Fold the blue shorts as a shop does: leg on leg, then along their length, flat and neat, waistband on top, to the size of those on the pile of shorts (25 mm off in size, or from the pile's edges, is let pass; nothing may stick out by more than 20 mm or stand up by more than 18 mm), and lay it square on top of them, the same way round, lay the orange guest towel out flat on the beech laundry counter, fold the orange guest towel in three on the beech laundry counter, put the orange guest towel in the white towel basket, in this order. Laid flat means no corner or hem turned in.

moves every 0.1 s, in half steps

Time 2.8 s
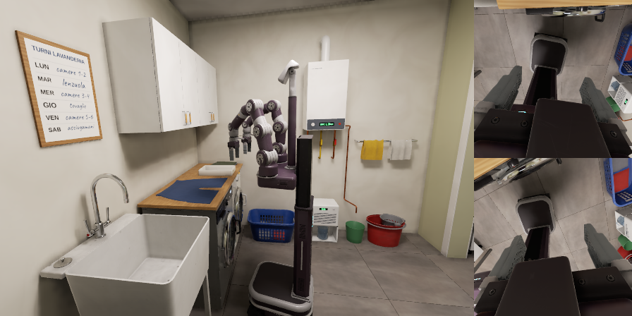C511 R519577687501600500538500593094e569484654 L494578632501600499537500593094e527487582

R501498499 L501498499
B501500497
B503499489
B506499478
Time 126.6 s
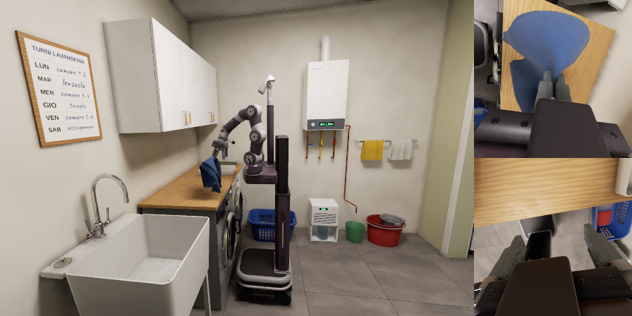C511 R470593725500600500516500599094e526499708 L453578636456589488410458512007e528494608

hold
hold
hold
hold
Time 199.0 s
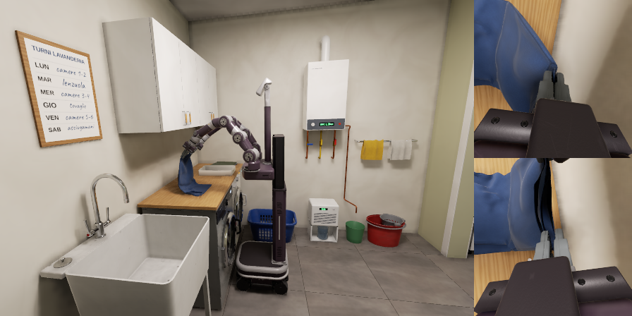C511 R392580716440567457422438513009e490511735 L384581682438578503422438513006e479509656

hold
hold
hold
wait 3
L503498500
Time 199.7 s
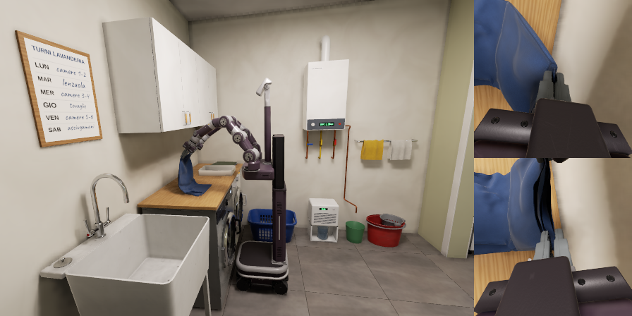C511 R392580716440567457422438513009e490511735 L384581682438578503422438513006e479509656

R506502500 L506502500500500497500
R513508498500500497500 L513510498500502494500
R520516496498500493500 L520516496500502494500
R527522494498500493500 L527522494500500494500
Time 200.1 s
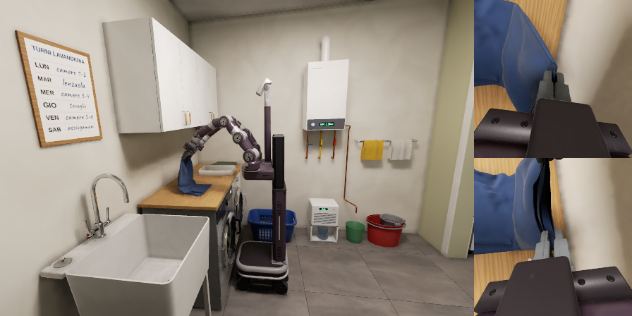C511 R395583716442568456420441513009e490511735 L387584682441580503420441513006e479509655

R529528494498500493500 L529526494500500494500
R532530494498500493500 L532530494498500493500
R532532494498500493500 L534532495500500492500
R534532492498500493500 L534532495500500492500
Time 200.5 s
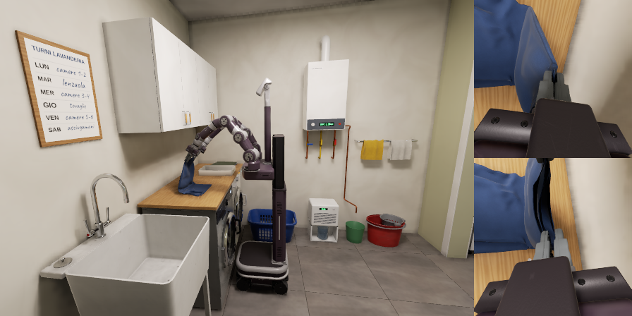C511 R401589715445571455418445514009e491510735 L393591681445584503417445514006e480509655

R535534494500500492500 L535534494500500492500
R535534494500498492500 L536534492498500490500
R536536492500498492500 L536534492498500490500
R539538492498500490500 L539536492498500490500
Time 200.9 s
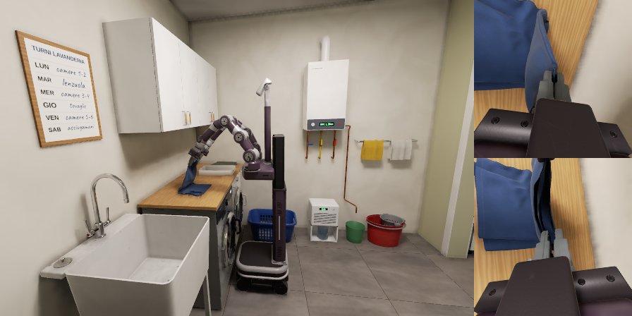C511 R408597713450573454414450514009e491511735 L400598679450587501414451514006e481509655

R541538491498500490500 L541540491498500490500
R543540490498500490500 L542540492498500490500
R541540491498500490500 L542540492498500490500
R543542490498500490500 L543540490500500492500
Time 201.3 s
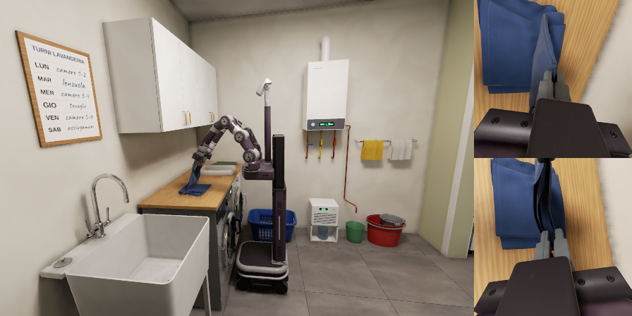C511 R416606711455576453411457515009e491512734 L408607677456590500411457515006e481509656

R542542492501500490500 L542542489500500492500
R542542492500500492500 L542542489498500490500
R541542491500500492500 L541544491498500490500
R542542489498500493500 L542544492500500492500
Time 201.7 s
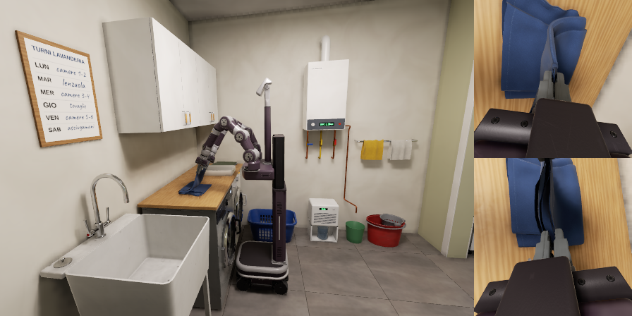C511 R424615710460579453409462515009e490514734 L417616675462593499408463515006e480510657

R542542489500500494500 L543544490500500494500
R543544490500500494500 L543544490498500496500
R545546489500500494500 L543546490498500496500
R543546490498500496500 L543546490500500494500
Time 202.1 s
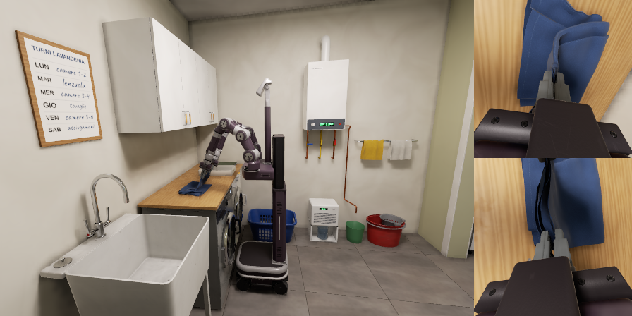C511 R433625707463580452407466516009e489518733 L425626674466594499407466516006e480513658

R541544491498500496500 L541544491500500494500
R539542492500500494500 L538542491500500494500
R536540492 L536540492
R535540494 L534540492
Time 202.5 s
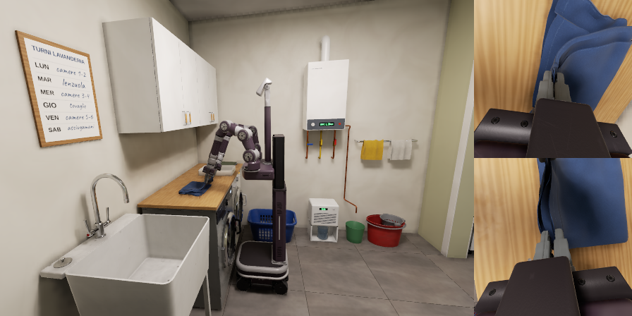C511 R440634706465580452406469516009e494525732 L432635672468595498406469516006e480518658

R534536492 L534538492
R532536494 L534536492
R529534494 L532534494
R528532496 L529532494
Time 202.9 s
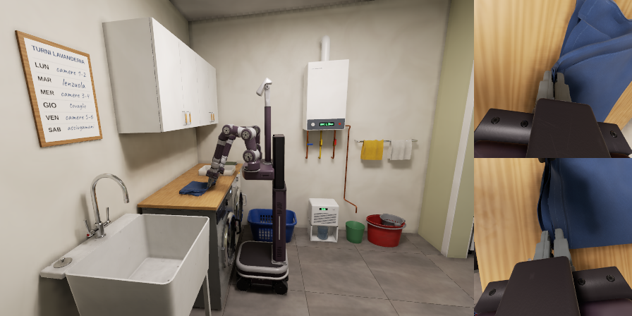C511 R446642704465580452406469516009e500533731 L439643671468595498406469516006e484526657

R525528496 L524528494
R522524496 L521522495
R517516496 L517516496
Re507504498 Le514514494
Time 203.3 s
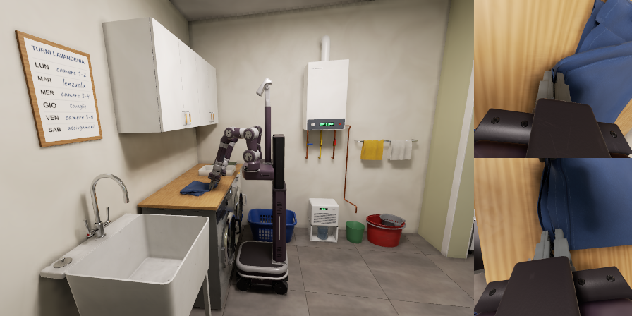C511 R450646704465580452406469516009e504539731 L442648670468595498406469516006e488531656

R503500500
hold
hold
hold
R503500500500500494504 L504500498500500494500
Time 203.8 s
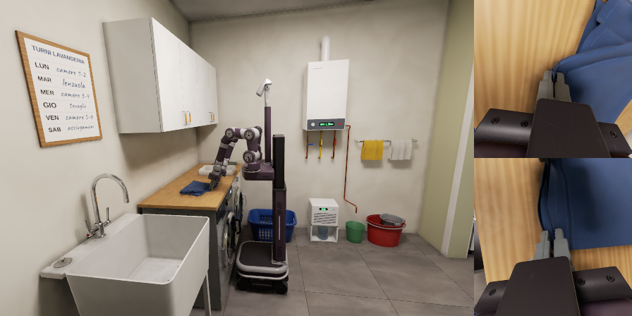C511 R450646704465581452406469516009e504539731 L442648670468595499406469516006e490532655

R506502500498500490510 L504502498498500490503
R506502500498500487500 L504504498498500487500
R506502500498500487493 L506504500496500486508e467492513
R507502498496498486500 L508504500496500486500
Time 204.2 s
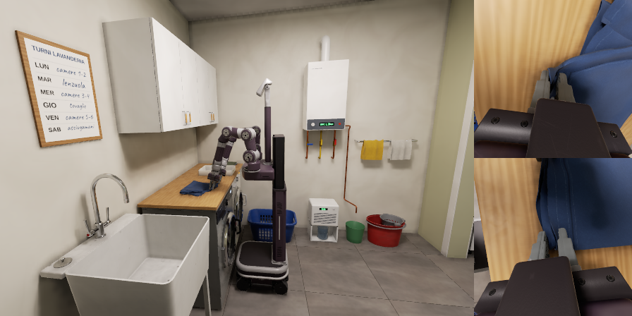C511 R451647704472583451404477516014e500538731 L443648670477597497404477516014e483530658

R510502498496498486509 L508502500498500487509
R510502498498500487500 L510504498498500487500
R510502498499500489509 L513504498499500489509
R514502496499500489500 L515504498499500489500
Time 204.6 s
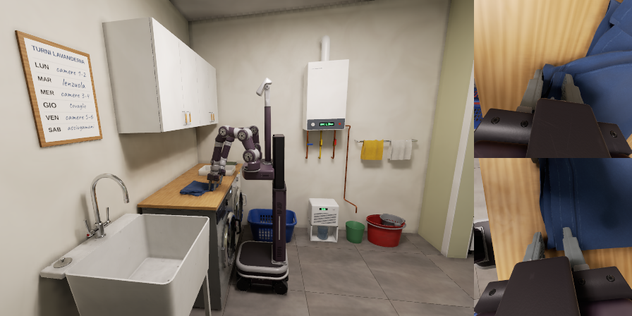C511 R452648704480584450402486516032e496537732 L444649669485599495402486516032e477528660

R517502496499500489500 L517502496499500489500
R520500496498500493500 L518500495498500493500e485494508
R520500496 L520500496
R522498496 L522498496
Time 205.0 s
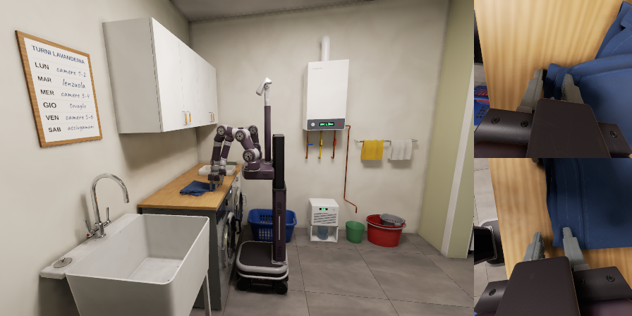C511 R456648703484584449402491516032e495536732 L448650669490599494402491516032e474527661

R527498494 L525498496
R528498493 L527498494
R525500493 L527500494
R525500493 L527500494
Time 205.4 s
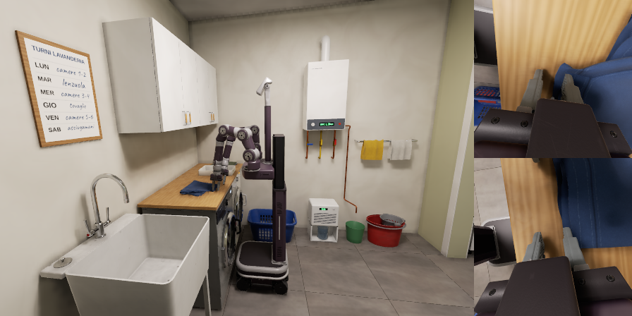C511 R461648702484584449402491516032e498536731 L453650668490599495402491516032e478526661

R524498494 L525500493
R525498496 L525500493
R524498494500500500503 L525498493
R524492494500500497500 L525492493500500497500
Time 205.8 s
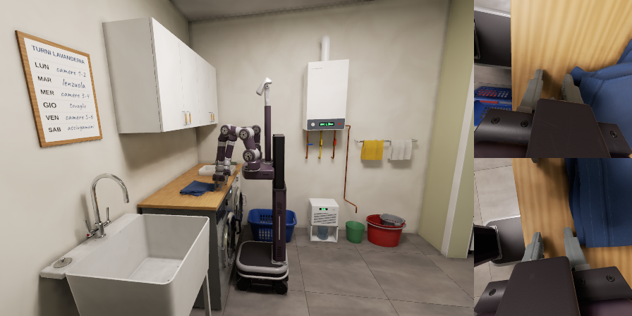C511 R465648701484584449402491516035e501535730 L457650667490599495402491516032e482526660

R524484494498500496500 L524484494500500494504
R521476495500500494500 L520476496500500494500
R514470496500498494500 L515472498498500496500
R504464498 L504464498498500496500
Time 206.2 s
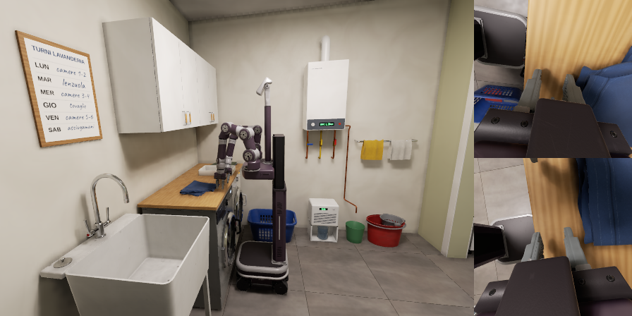C511 R469644700487585449401495516035e504531730 L461645666493600494402494516036e482521660

R494458500498500496504 L494458500500500494500
R486452501500500494500 L487454502500500494500
R483450501498500493505 L482452502500500494504
R483454501 L483454501500500494500
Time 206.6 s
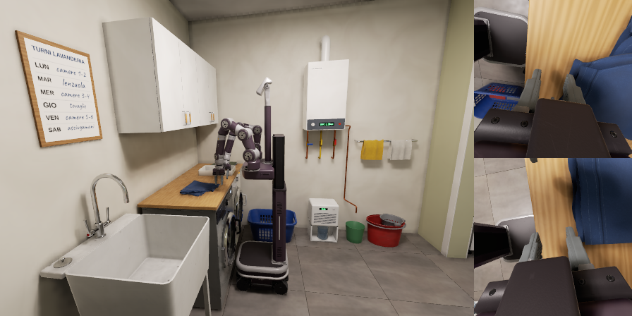C511 R467634700490585448401498516040e504523730 L459636666497600494401498517040e482513658

R486462501498500496500 L487462502500500494500
R492478500 L493476502
L499490501499500499500
R503498500 L501498499
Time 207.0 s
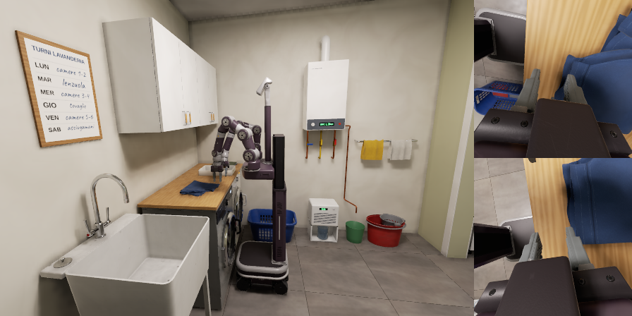C511 R465629701491585448401500516040e504520730 L457631666499600494401500517040e484510657

hold
R500498500500500500493 L500500500500500500493
R484500499501500499500 L486502501
R468504503503502500493 L469504502499502501492
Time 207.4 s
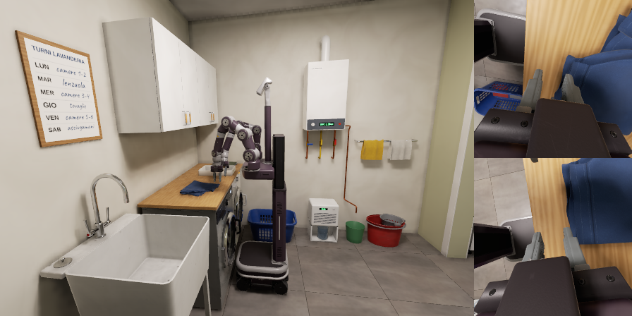C511 R464629701492585448401501516033e503520730 L456631667499600493401501517033e483511657

R452506506503502500500 L453504501
R445506507503502500493 L445506502500502500493
R441506506504502501500 L442506502
R441508506504504501493 L444508503500502503493
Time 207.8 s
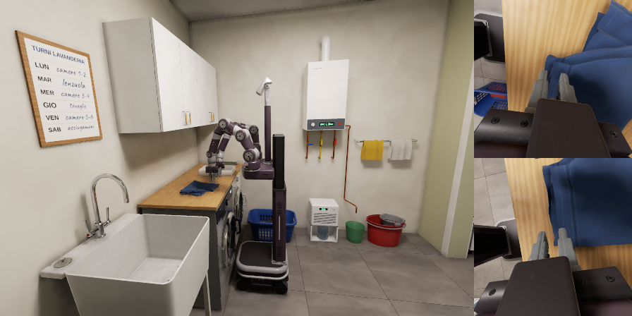C511 R452631702492586450402501518019e496523731 L445633667500600493402501518019e477515657

R447510506504504501500 L449510503500502503500
R452512506504502501497 L455512503500502503497
R459516504504502501500 L459516501
R466522502503502500500 L465522501
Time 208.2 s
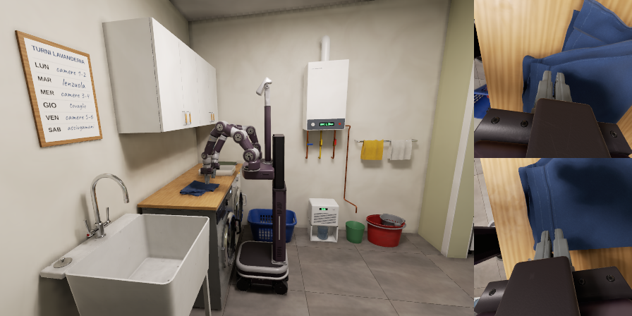C511 R442634703491588453402500519008e489528730 L434636668499600493402500519008e471520658

R470528500503500500500 L469528502
R473532500504500501492 L472532502500500500492
R480532501 L479532500
R489530501503502500500 L487530499
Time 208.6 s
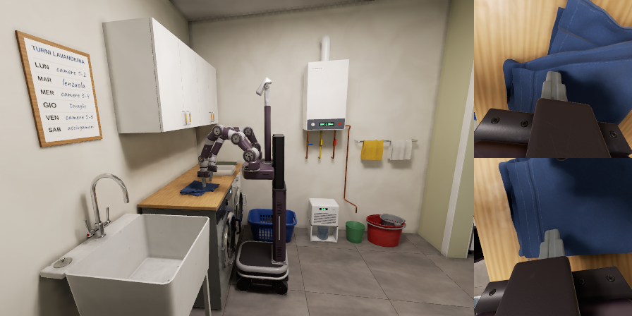C511 R436640703492589455402500519000e483534730 L429642668499600493402501519000e465527658

R496524502 L496526499
R500520500501500501500 L500522500
R503516500 L501518501
R503514500 L503514500
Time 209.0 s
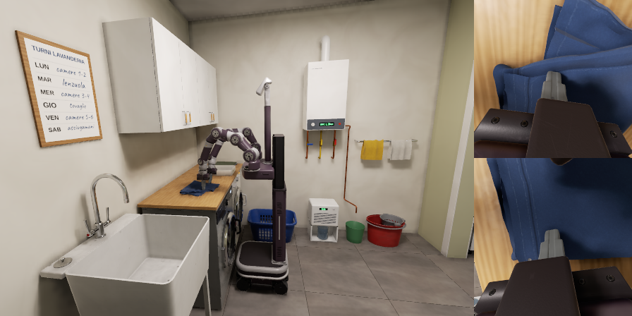C511 R435646703492589455402500519000e481538729 L427648668499600493402501519000e462531659

hold
hold
L503500500
R503500500
hold
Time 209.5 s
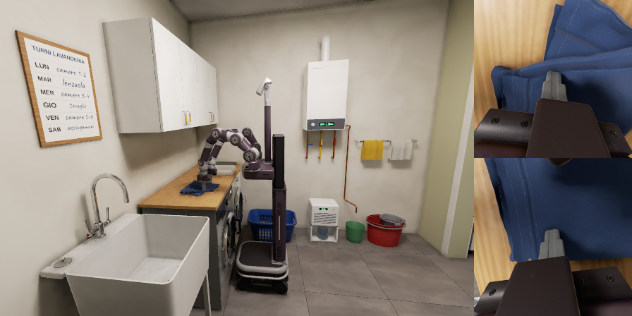C511 R435647703491589456402500520000e480539729 L427649668499600493402500519000e462532659

hold
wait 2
R501500499
L501502499
hold
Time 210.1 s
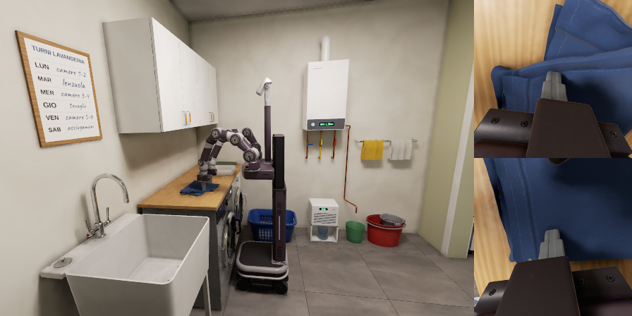C511 R435647703491589456402500520000e480539729 L427649668499600493402500519000e462532659

R503500500 L501502501
L501502501
R506500500 L506502500
R511500499 L511500497
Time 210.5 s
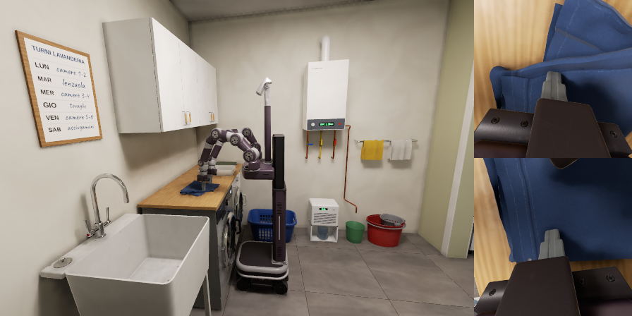C511 R435648703491589456402500520000e480539729 L427650668499600493402500519000e462533659

R517500496 L518500498
R520500496 L522502496
R525500496 L525500496
R528500496 L529500494
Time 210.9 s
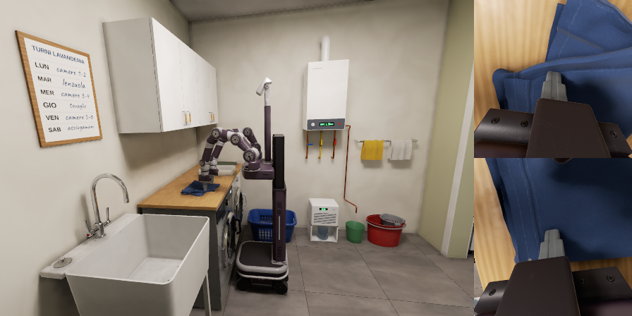C511 R439648703491589456402500520000e482538729 L431650667498600493402500519000e463531659

R528500496 L531502495
R528500496 L532502494
R529500494 L532502494
R529500494 L532502494
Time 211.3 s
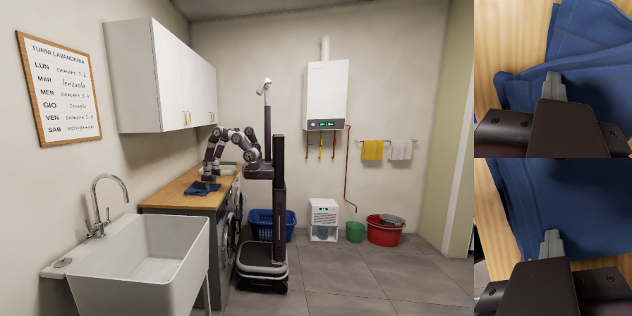C511 R444648702491589456402500520000e485537728 L437650666498600493402500519000e465529659

R528500496 L529502494
R527500497 L527502494
R522500496 L525502496
R520500496 L522502496
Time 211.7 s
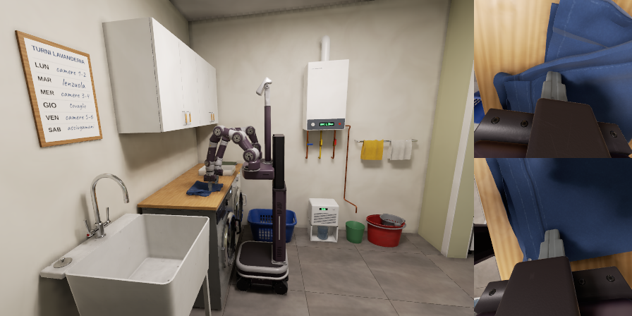C511 R449648701491589456402500520000e488536728 L441650666498600493402500519000e467528660

R514500496 L517502496
L511502497
hold
hold
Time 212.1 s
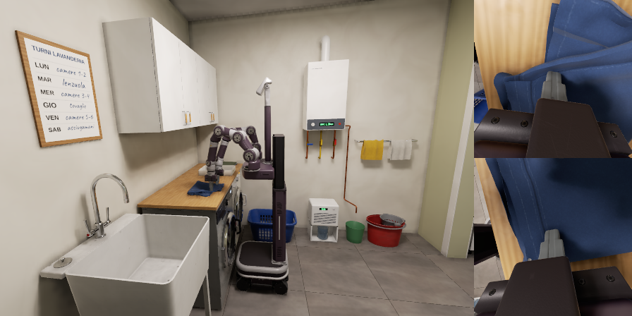C511 R451649701491589456402500520000e489536728 L443650665498600493402500519000e468527659

R503486500 L504490498
R503474500 L506476500500502500500
R503464500 L503466500
R503464500500500500510 L500462500499502499510
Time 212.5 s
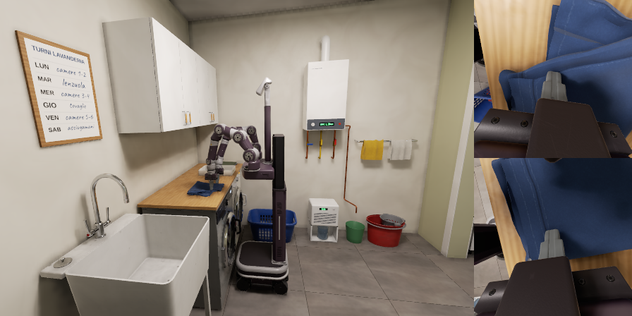C511 R451644701491589456402500520000e491532728 L444646665498600493402500520000e470524659

R493464502497500500509 L491464498497498500509
R480464504494500500512 L481466494497496500515
R468464509494498500500 L464466489494496500500
R455466511494498500507 L451466486494498500507
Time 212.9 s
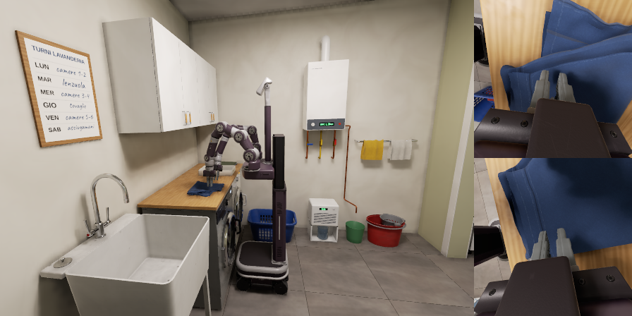C511 R447637702491588453402500519015e491528729 L439639664498600491402500518015e471520657

R445466513494498500500 L442470483494496500500
R441470515493498502508 L438474482496496502508
R439478515 L437478481496496502500
R441486515495500503505 L439486481494496500506
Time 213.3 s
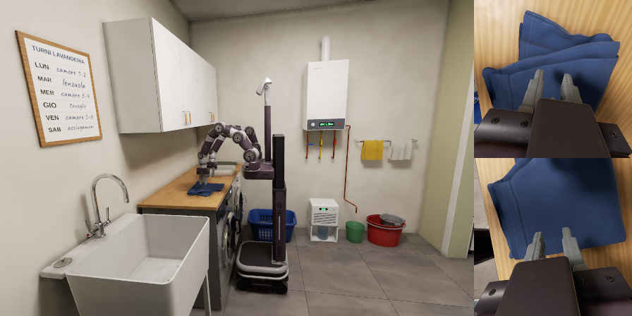C511 R435631705491586449402500518030e486529732 L426633661499599488401501516030e468521654

R443492513494500500500 L441492485493496502500
R443496513494500500506 L443498486493498502505
R441500515496500499500 L444500485494498500500
R439502515496500499505 L444502485494496500506
